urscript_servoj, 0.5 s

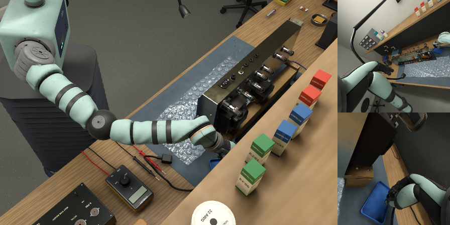R joints 64 56 -35 47 84 -68 20, 675 -464 81, 0 0 -100, 100 -6 0, 10, tips 13 28 105, 17 52 106, 3 50 105. L joints 170 32 -97 56 -98 126 -167, 340 -47 601, 0 0 -100, -100 0 0, 81, tips 13 10 103, 18 -89 104, 3 -89 105. Torso joints 245. Camera 474 -966 1021, 2 59 -80, 100 -3 0
servoj([1.1099, 0.9762, -0.6057, 0.8253, 1.4670, -1.1920, 0.3566]) # right
rq_move(222) # right
set_thumb([0.013, 0.028, 0.105]) # right
set_index([0.017, 0.052, 0.106]) # right
set_middle([0.003, 0.050, 0.105]) # right
servoj([2.9589, 0.5643, -1.7008, 0.9742, -1.7181, 2.1986, -2.9070]) # left
rq_move(0) # left
set_thumb([0.013, 0.010, 0.103]) # left
set_index([0.018, -0.089, 0.104]) # left
set_middle([0.003, -0.089, 0.105]) # left
set_torso([0.245])

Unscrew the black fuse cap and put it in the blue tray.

servoj([1.1255, 0.9092, -0.6163, 0.7055, 1.4186, -1.1095, 0.3021]) # right
rq_move(255) # right
set_thumb([0.015, 0.041, 0.101]) # right
set_index([0.017, 0.040, 0.103]) # right
set_middle([0.004, 0.047, 0.104]) # right
servoj([2.9593, 0.5634, -1.7009, 0.9735, -1.7179, 2.1993, -2.9072]) # left
